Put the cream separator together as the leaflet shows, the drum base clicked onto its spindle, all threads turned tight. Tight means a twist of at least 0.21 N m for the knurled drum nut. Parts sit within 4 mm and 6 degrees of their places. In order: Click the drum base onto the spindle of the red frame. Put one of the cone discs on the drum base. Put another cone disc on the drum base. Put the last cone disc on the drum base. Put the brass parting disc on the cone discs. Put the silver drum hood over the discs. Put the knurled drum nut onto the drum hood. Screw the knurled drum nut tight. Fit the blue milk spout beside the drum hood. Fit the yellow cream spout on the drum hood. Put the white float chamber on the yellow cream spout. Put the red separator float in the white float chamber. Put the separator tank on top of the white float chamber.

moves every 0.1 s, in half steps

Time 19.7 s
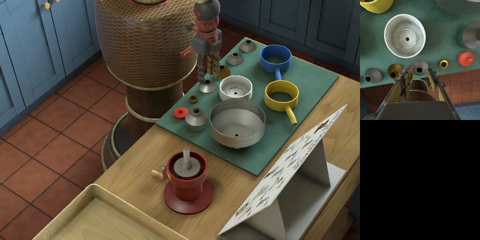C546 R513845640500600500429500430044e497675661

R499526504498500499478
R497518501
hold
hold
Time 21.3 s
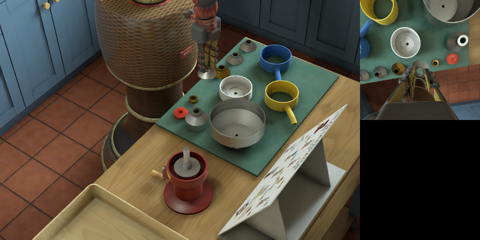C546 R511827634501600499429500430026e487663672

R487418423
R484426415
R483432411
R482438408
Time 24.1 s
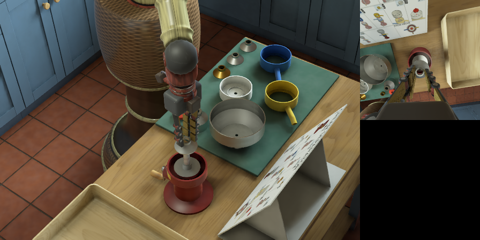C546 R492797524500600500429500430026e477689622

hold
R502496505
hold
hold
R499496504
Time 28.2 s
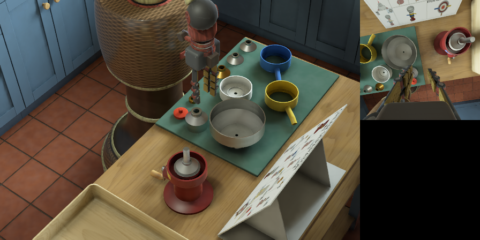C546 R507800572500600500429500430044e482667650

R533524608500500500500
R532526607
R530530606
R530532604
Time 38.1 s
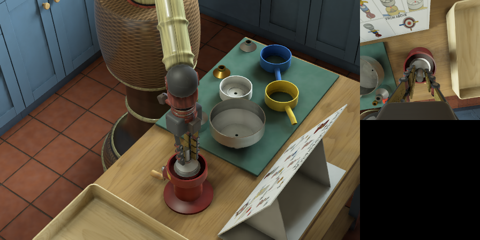C546 R492816524500600500429500430027e478697617

hold
hold
hold
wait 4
R502496505
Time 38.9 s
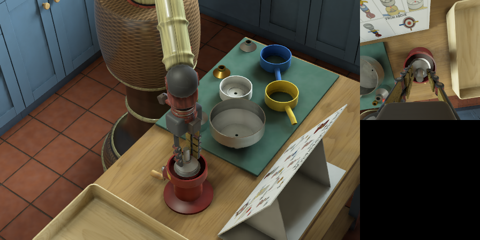C546 R492817524500600500429500430040e478697617

R502496507
hold
hold
hold
R499478502
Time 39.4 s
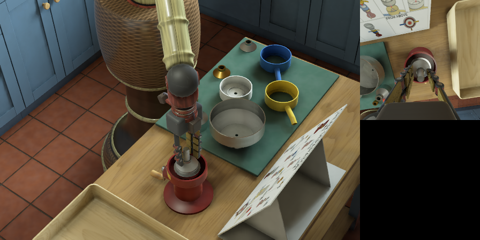C546 R492817525500600500429500430040e478697617

R501456504
R502428507
R503416514500500500504
R510416531
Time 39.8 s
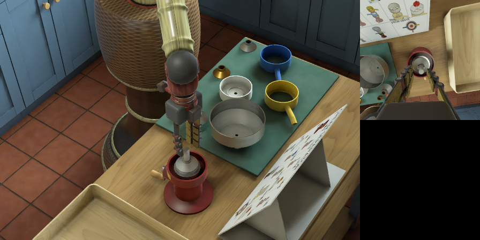C546 R493804526500600499429500430040e478691621

R520430556
R530450583
R534468600
R536488607
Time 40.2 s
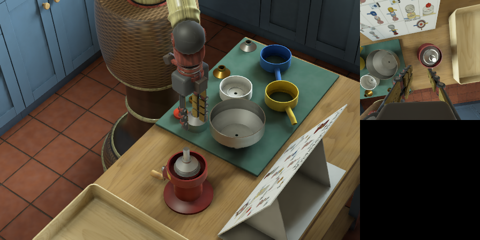C546 R498794541500600499429500430044e479677635

R536498607
R538508607
R538512607
R536516607
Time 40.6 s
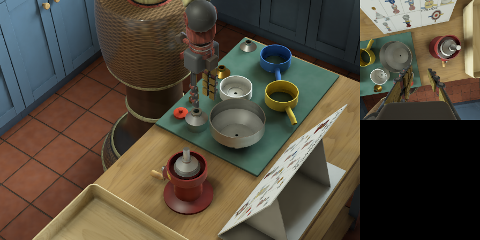C546 R506795563500600499429499430044e482668648

R536518607
R536520607
R537522605
R535524604
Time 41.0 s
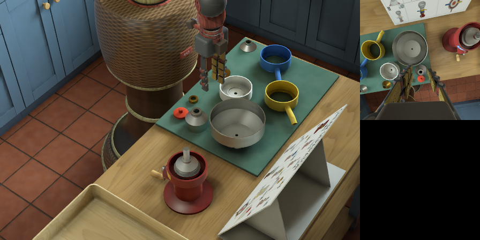C546 R514800585500600499429499430044e484663660

R535526602
R535528602
R535530602
R535530602
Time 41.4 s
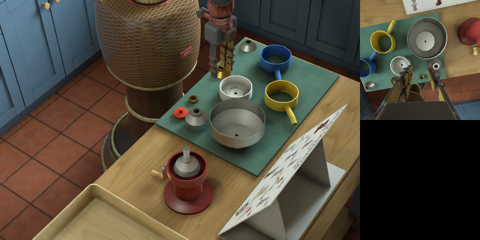C546 R522807607500600499429499430044e486661669

R534530601e523498525
R534532601e525500524
R534532600e528504523
R532534599e528508523
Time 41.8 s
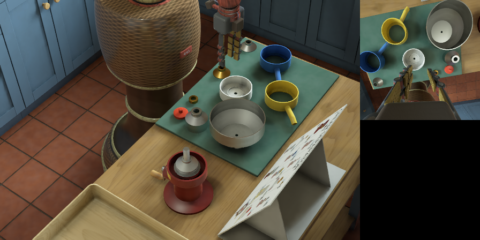C546 R530814628500600499429499430044e491661676

R532534599e532510522
R532536599502500501500e537512522
R533536597e541514521
R532538599503500499500e544516520
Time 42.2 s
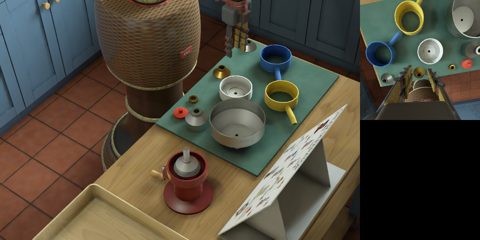C546 R537822649499600499429498430044e497662682

R533538597
R533538597
R533538597
R533538597
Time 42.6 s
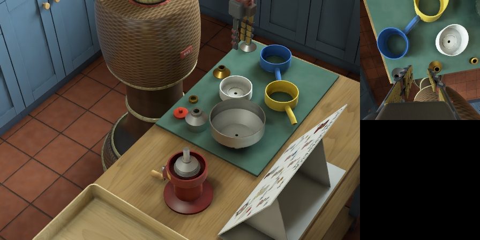C546 R545831670499600499429499430044e507666688

R533540597
R533538591
R530536583
R522526563
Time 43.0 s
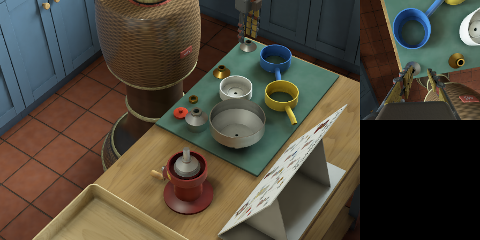C546 R552840689499600499429499430044e518672697

R514516543
R508506520
hold
hold
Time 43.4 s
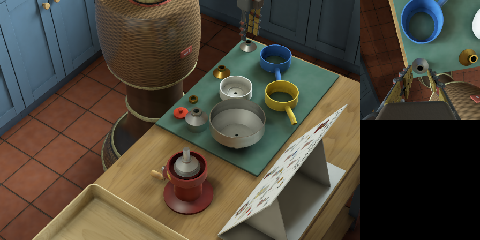C546 R554842695500600500429500430044e521674700

hold
hold
hold
R498498499
R497498497
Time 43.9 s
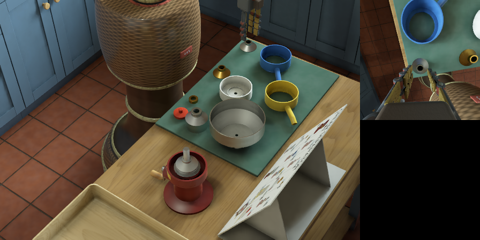C546 R554842695500600500429500430044e521674700

hold
hold
hold
R497510501
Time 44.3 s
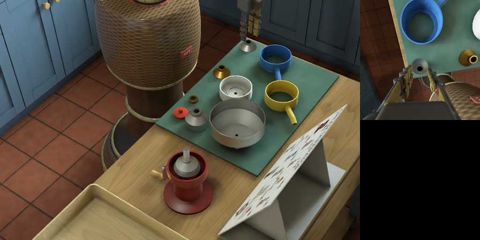C546 R554843694500600500429500430044e522675699

R498524499498500499500
R498532499
R500526500500500500478
R498514499
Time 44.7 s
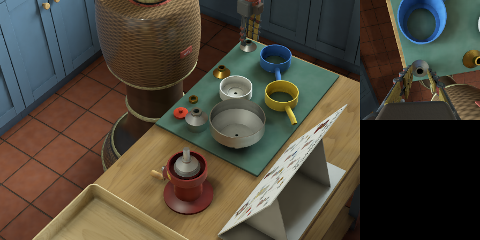C546 R554849694500600500429500430044e526679699

R496506501
hold
hold
hold
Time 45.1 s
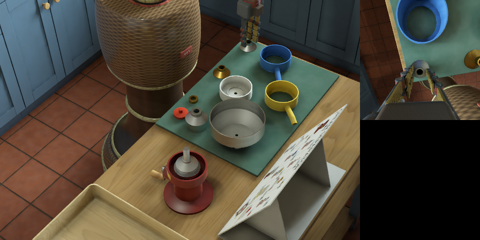C546 R554850694500600500429500430034e527680699

hold
hold
R498496499
R498496499500500500495
hold
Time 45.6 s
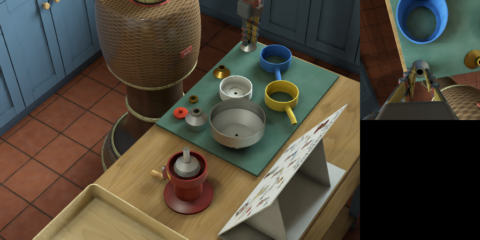C546 R554850694500600500429500430026e527680699

hold
R495482492
R490466480
R482452455
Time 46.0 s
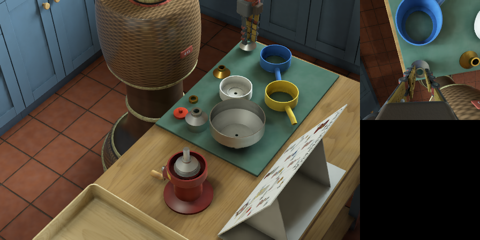C546 R553846691500600500429500430026e524677698

R474446435
R468444418
R466446411
R466448407
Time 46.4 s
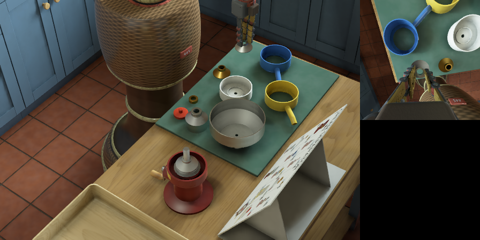C546 R546834674501600501429501430026e512669690

R464450406
R463454404
R463456404
R465456402
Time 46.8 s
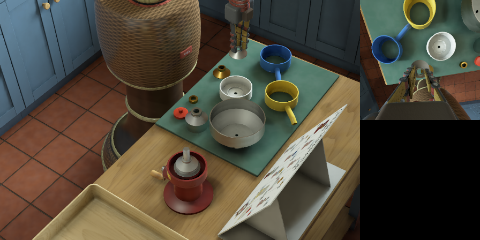C546 R539825654501600501429501430026e501664683

R463456402
R463458402
R463460402
R463460402
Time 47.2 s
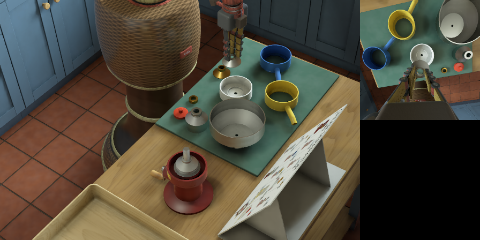C546 R532817633500600500429501430026e493661677

R462462399
R462462399
R462464399
R462464399498500499500
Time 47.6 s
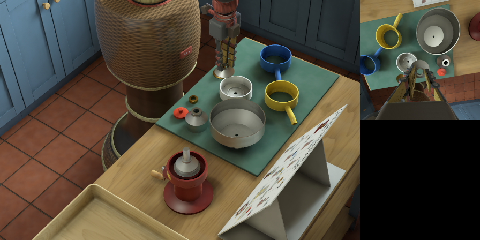C546 R524809612500600500429500430026e488661671

R462466399
R462466399
R464468400
R464468400
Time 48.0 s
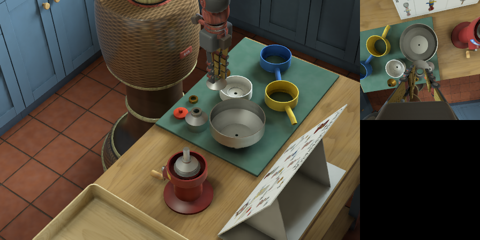C546 R516803591501600500429501430026e485662663

R464468400
R462472399
R462474399
R462474399
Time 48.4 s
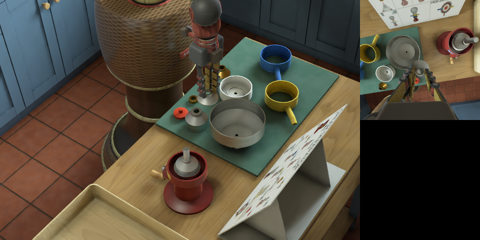C546 R508797569501600500429501430026e483666652

R464474400
R464478400
R463482402
R464486400
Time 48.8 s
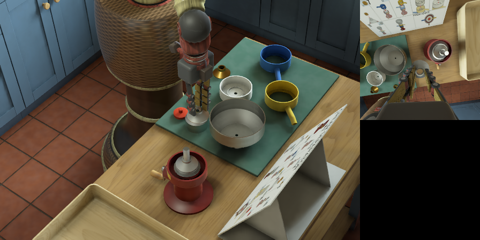C546 R500794547500600501429501430026e480673639

R464492400
R466500407
R469508416
R479516441
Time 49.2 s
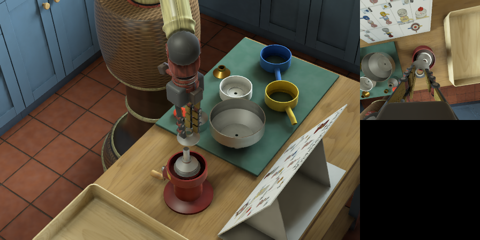C546 R493795528500600501429501430026e478685626

R487518466
R496508488
hold
R501494504
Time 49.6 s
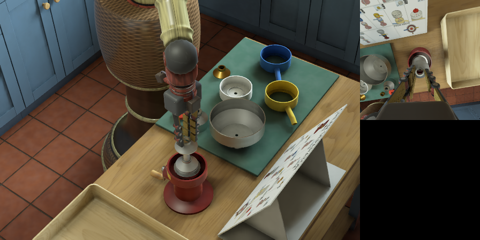C546 R492797525500600500429500430026e477689622

hold
hold
hold
hold
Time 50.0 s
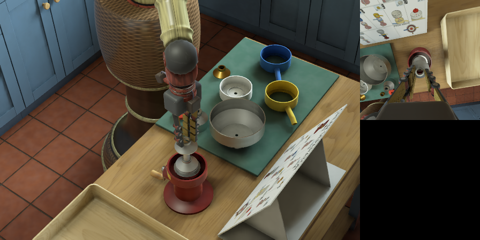C546 R492797524500600500429500430026e477689622

R502496505
hold
hold
hold
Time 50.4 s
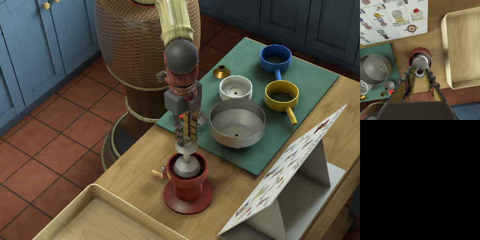C546 R492797525500600500429500430026e477689622

R499510504
R499526504
R498542506
R499546504
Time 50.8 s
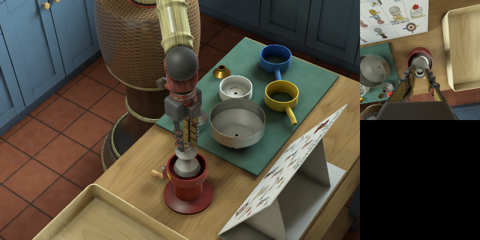C546 R492804525500600500429500430026e478691620

R501548504
R501544504
R501532504500500500500
R499518504
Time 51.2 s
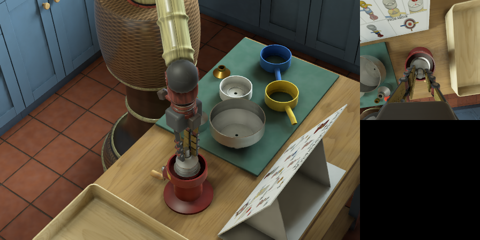C546 R492813525500600500429500430026e478695618

R499508504
R499502504500500500514
R501498503
hold
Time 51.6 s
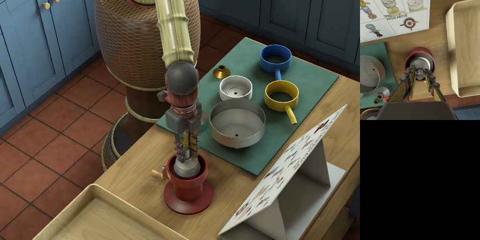C546 R492814525500600500429500430027e478696617

hold
hold
hold
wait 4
R499494504
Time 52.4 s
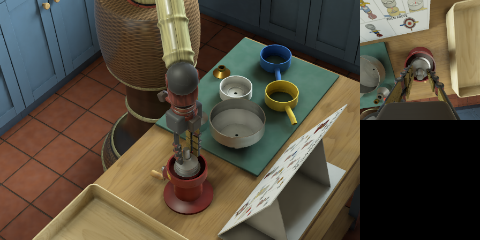C546 R492814525500600500429500430040e478696617

hold
hold
hold
R501478504
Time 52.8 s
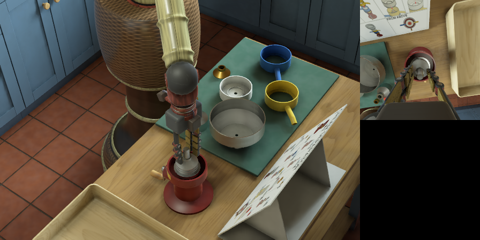C546 R492814525500600500429500430040e478696617

R501456504
R501428509
R504412518500500500504
R509404535
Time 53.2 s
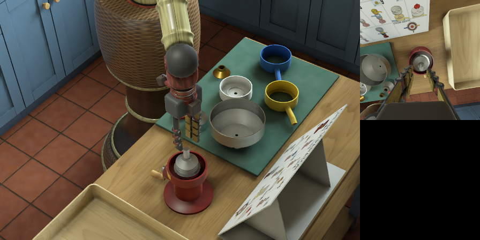C546 R492799527500600500429500430040e478689622

R515414559
R521438584
R524462598
R528488606
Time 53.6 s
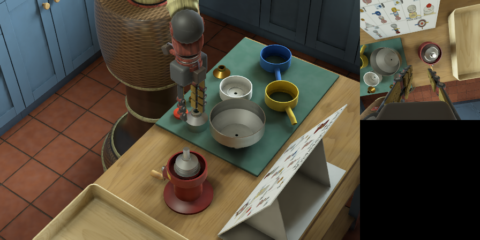C546 R497788544500600499429500430044e478675636

R527504608
R527516608
R525522607
R525528607
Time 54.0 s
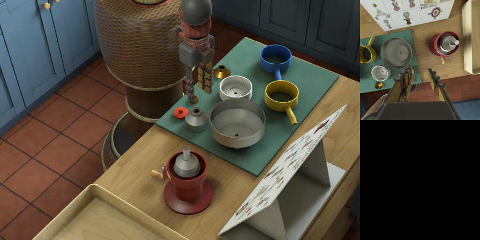C546 R503793567500600499429500430044e480666650

R526532605
R527536601
R525540601
R523542600
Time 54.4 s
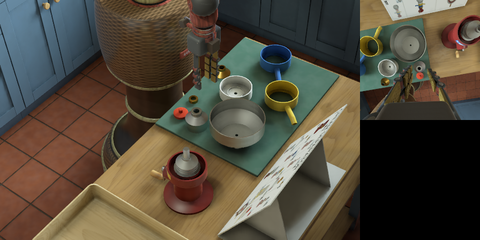C546 R509801588500600500429500430044e481662660

R524542598
R524544598
R524546598
R522548597
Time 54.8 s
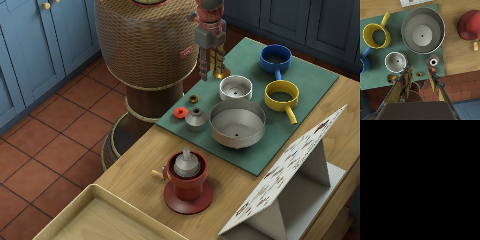C546 R514812608500600500429500430044e484662667

R523548595
R523550595
R522550593
R522552593500500500500
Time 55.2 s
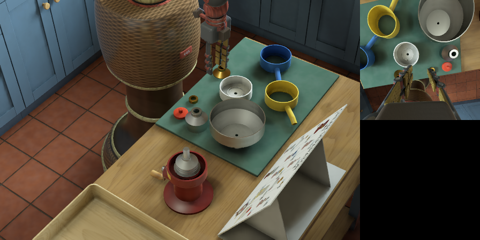C546 R519823628500600500429499430044e489663671

R522552593
R522552593e545520504
R520552592e550524503
R520550586e549526505
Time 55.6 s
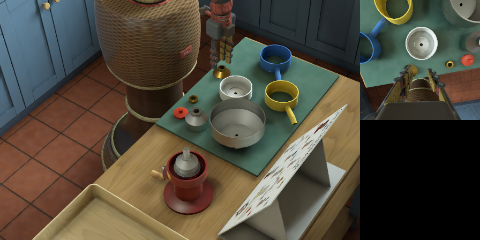C546 R524835647499600499429499430044e498667673

R518546579e549528507
R514532560
R508520541
R502510518
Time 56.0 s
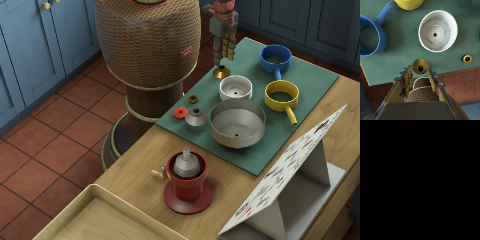C546 R527842659499600499429499430044e506671676

R499502504
hold
hold
hold
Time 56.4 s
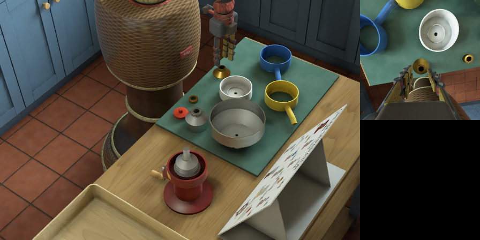C546 R527842659500600500429500430044e506672676

hold
hold
R497498497
hold
hold
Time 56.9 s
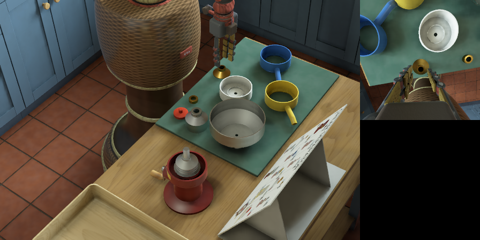C546 R527842658500600500429500430044e506672675

hold
R496512501
R492526499
R492534499
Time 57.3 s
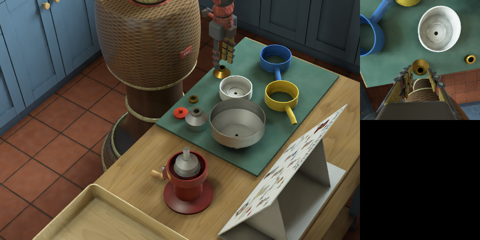C546 R527846658500600500429500430044e508674674

R494530498500500500478
R498518499
R497506501
hold
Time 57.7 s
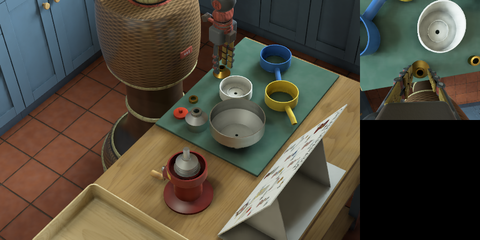C546 R527850658500600500429500430043e511678671

hold
hold
hold
hold
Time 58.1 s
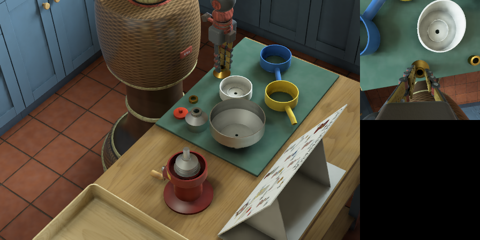C546 R526850658500600500429500430026e511678671

hold
R496480499501500498495
R496458492
R493434478
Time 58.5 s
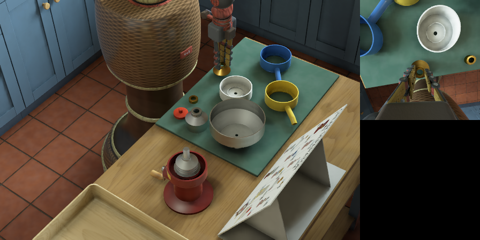C546 R526844657501600500429500430026e508675672

R488418462
R482414443
R480418427
R479426418
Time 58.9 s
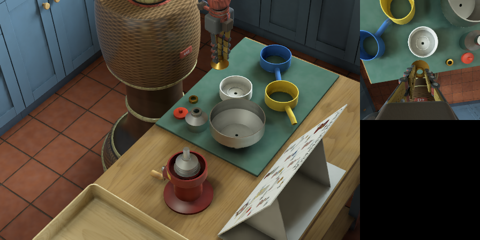C546 R523827645501600500429501430026e494664676

R477430411
R476436408
R474440406
R474446401
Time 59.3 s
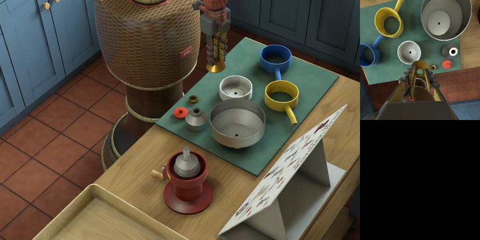C546 R518814626501600501429501430026e486659676

R473450399
R473454399
R473454399
R473458399
